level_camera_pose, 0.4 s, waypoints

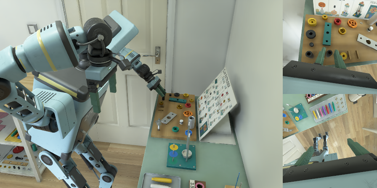R -122 395 630, 0 100 0, -30 0 -95, 110. L 129 834 1372, 64 71 -30, -41 -1 -91, 29. Base. Camera 904, -1 52 86, 100 2 0
R469599408500600500470500405110 L532709593564571470459499409029 B500500500

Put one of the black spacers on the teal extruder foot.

L532710593564571471459499409029
